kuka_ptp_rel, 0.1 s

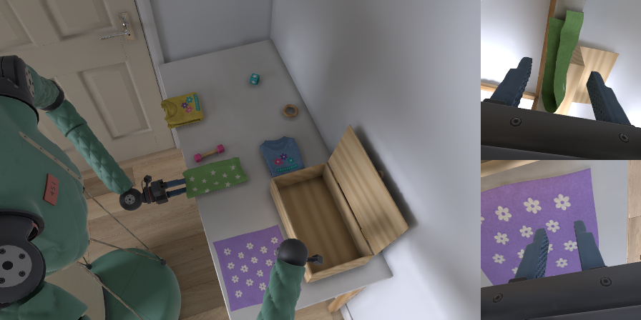R joints 52 50 -80 103 -118 76 -126, 681 -264 870, 0 0 -100, 0 -100 0, 31. L joints -9 43 -62 107 92 66 27, 432 199 773, 100 0 -4, 4 0 100, 65. Torso joints 891. Base. Camera 451 -537 2155, 14 49 -86, 96 -29 -1

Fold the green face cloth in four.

L: PTP_REL {A1 0.22, A2 -0.04, A3 0.21, A4 0.00, A5 0.28, A6 -0.30, A7 -0.14}
